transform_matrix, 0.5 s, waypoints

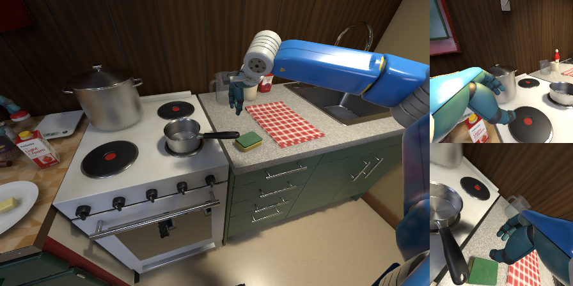R 634 -197 161, 0 0 -100, 100 0 0, 33, tips 15 23 124, 21 71 125, 4 71 125. L 558 390 242, 22 -60 -77, -95 6 -32, 51, tips 15 -14 124, 21 -80 125, 4 -80 125. Base. Head -12 41. Camera 136 -16 457, 74 -16 -66, -21 -98 0
right matrix: 0.000 1.000 -0.003 0.634 1.000 0.000 -0.004 -0.197 -0.004 -0.003 -1.000 0.161; gripper: 0.033; thumb: 0.015 0.023 0.124; index: 0.021 0.071 0.125; middle: 0.004 0.071 0.125
left matrix: -0.236 -0.947 0.218 0.558 -0.795 0.059 -0.603 0.390 0.559 -0.315 -0.767 0.242; gripper: 0.051; thumb: 0.015 -0.014 0.124; index: 0.021 -0.080 0.125; middle: 0.004 -0.080 0.125
base: 0.000 0.000 0.000
head: -0.209 0.716

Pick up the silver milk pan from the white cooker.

right matrix: 0.000 1.000 -0.002 0.626 1.000 0.000 -0.002 -0.194 -0.002 -0.002 -1.000 0.085; index: 0.021 0.072 0.126
left matrix: -0.236 -0.947 0.218 0.557 -0.795 0.059 -0.603 0.390 0.558 -0.316 -0.767 0.243; gripper: 0.052; thumb: 0.015 -0.013 0.124; index: 0.021 -0.081 0.125
head: -0.207 0.717
